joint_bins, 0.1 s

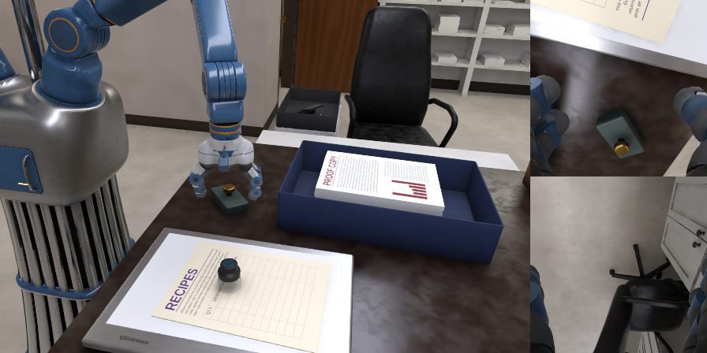R joints -27 40 3 96 -23 57 -45, 447 34 288, 0 0 -100, 0 100 0, 115, tips 0 -72 116, 15 70 117, -15 70 117. L joints 90 37 41 94 132 -47 -101, 256 609 141, 0 1 -100, 29 -96 -1, 83, tips 0 53 116, 16 -52 118, -16 -52 117. Torso joints 386. Camera 958 825 559, -87 -17 -47, -20 98 2

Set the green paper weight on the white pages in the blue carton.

128 128 128 128 128 128 128 255 128 128 128 128 128 128 128 128 128 141 119 127 145 130 143 135 187 128 128 128 128 128 128 128 128 128 128
